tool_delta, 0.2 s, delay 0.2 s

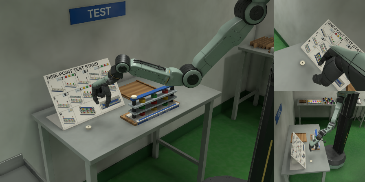R -177 721 1382, 1 100 0, -85 1 53, 24, tips 20 26 149, 20 86 150, 8 53 89, -13 48 79. Base. Camera 863, 0 43 90, 100 0 0

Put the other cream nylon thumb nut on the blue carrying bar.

R548538528499502476501t500500500i500500500m500500499r500500499 B500500500
